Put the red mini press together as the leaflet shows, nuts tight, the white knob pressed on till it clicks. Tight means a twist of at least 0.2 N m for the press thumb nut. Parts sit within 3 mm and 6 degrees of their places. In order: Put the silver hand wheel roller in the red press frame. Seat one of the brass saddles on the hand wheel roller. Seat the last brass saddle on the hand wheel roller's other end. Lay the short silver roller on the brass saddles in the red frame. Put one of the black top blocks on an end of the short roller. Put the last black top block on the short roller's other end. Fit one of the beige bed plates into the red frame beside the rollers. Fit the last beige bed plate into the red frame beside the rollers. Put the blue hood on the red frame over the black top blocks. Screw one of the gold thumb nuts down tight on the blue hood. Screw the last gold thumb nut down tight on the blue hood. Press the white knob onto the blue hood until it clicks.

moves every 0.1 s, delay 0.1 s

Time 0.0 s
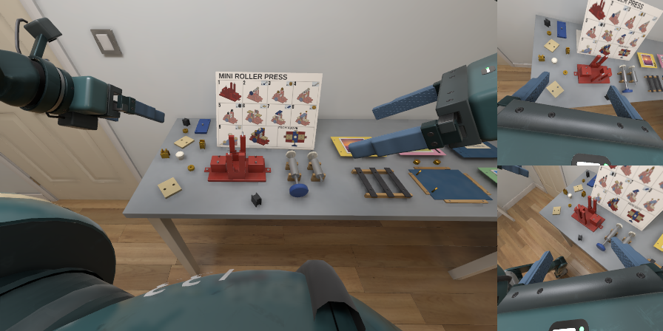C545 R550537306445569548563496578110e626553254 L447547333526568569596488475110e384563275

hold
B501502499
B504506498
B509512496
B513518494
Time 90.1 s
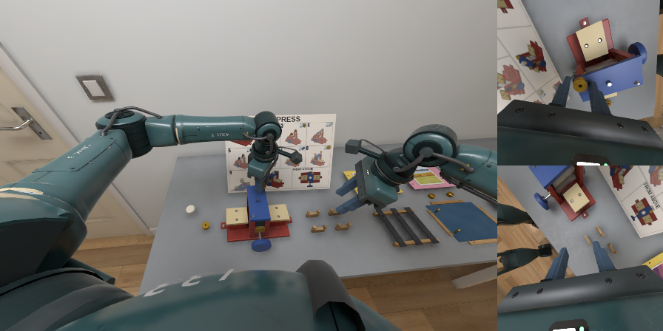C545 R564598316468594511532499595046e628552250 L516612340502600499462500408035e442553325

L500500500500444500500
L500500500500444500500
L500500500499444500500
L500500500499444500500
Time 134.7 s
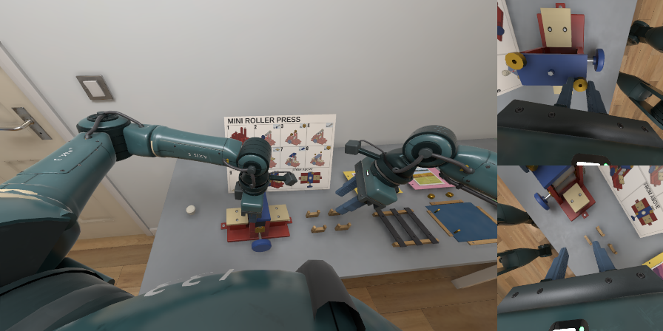C545 R564598316468594511532499595046e629552250 L508613314501600499478499402024e434553324

L502500500501556499500
L502500499501556499500
L501500499501556499500
L501500499500557499500
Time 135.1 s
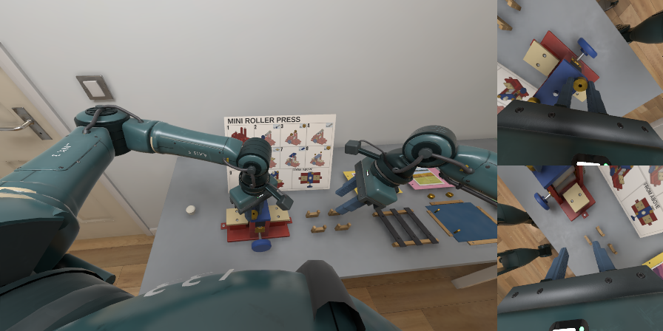C545 R564598316468594511532499595046e629552250 L508613314501600499413500451024e434550324

L501500499500557500500
L501500499500556500500
L500500499500556500500
L500500499500557500500e502493501
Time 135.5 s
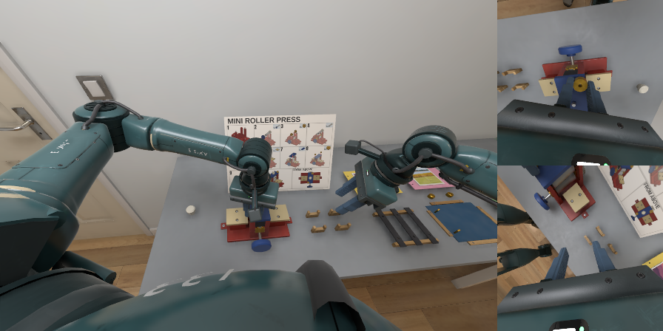C545 R564598316468594511532499595046e629552250 L509613314501600499406501533024e435548325

L500500499500556500500
L500500500501556500500
L500500500501552500500
L499500500500532500500
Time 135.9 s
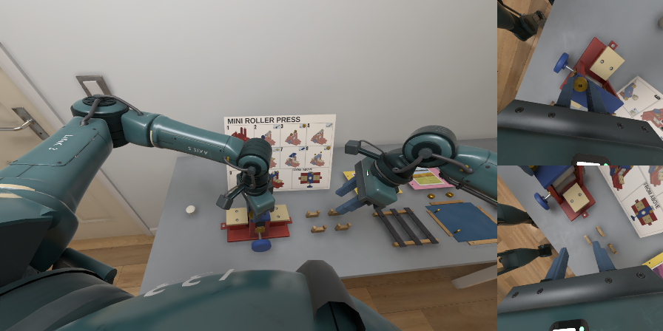C545 R564598316468594511532499595046e628552250 L509613314501600499464501593024e435545325

L499500500500512500500
hold
hold
L500500500500495500510
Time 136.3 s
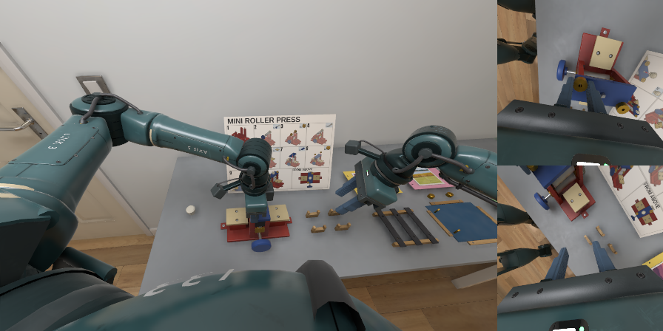C545 R564598316468594511532499595046e628552250 L509613314501600499492501600024e435545325

L500500500500488500500
L500500500500471500500
L500500500500454500500e501500500
L500500500500446500500
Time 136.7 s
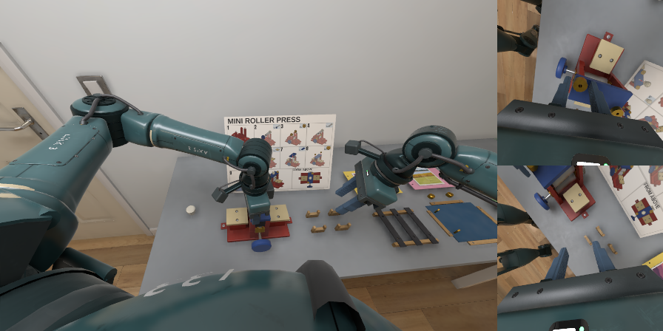C545 R564598316468594511532499595046e628552250 L509613314501600499479501598034e435546325

L501500500500444500500
L500500500500444500500
L500500500500444500500
L500500500500444499500
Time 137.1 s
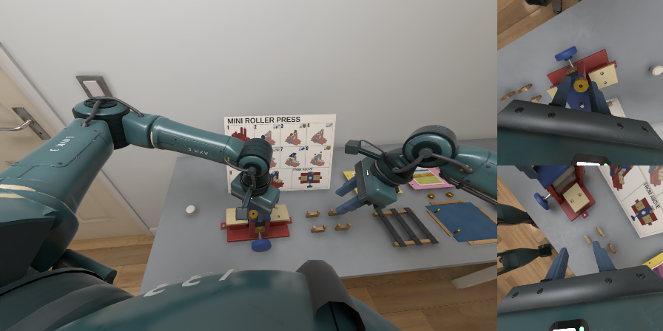C545 R564598316468594511532499595046e628552250 L509613314501600499409501542034e435547325

L500500500500444499500
L500500500499444500500e499505499
L500500500499444500500
L500500500500444500500
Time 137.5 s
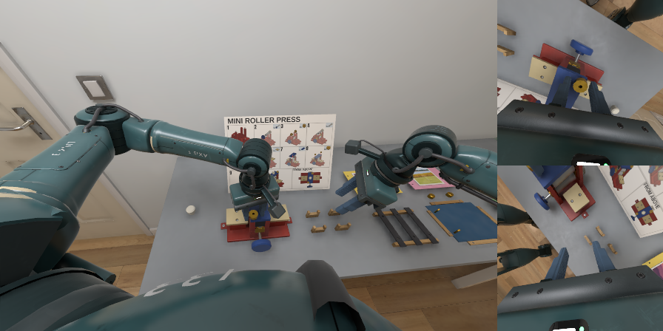C545 R564598316468594511532499595046e628552250 L509613314501600499405501469034e434550324

L500500500500444500500
L500500500500444500500e499505499
L500500500500444500500
L500500500500444500500
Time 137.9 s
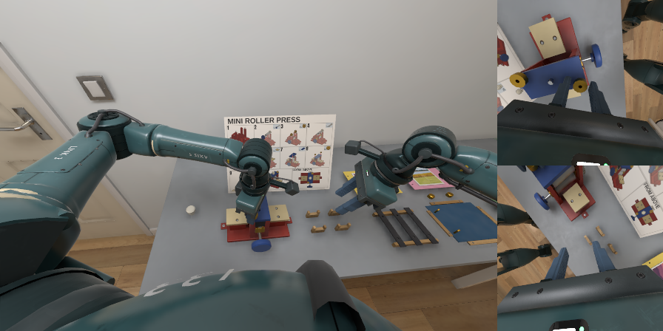C545 R564599316468594511532499595046e628552250 L509613314501600499470500405034e434553324

L500500500500444500500
L500500500500444499500e499504499
L501500500500444499500
L500500500499444500500
